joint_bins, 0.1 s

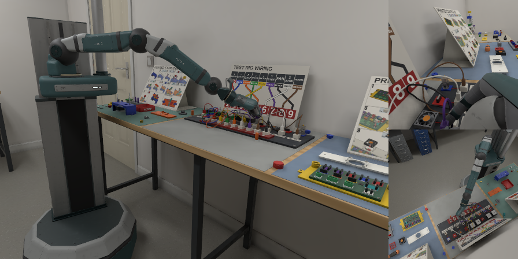R joints -53 75 50 -4 59, 540 699 78, -10 73 -67, 98 17 4, 1, tips 15 36 125, 16 58 126, 6 45 63. Torso joints 641. Base. Camera 1273 -94 297, -81 52 -27, 53 85 3

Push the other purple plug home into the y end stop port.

127 130 126 131 128 0 128 128 128 128 128 128 128 128 128 128 128 128 128
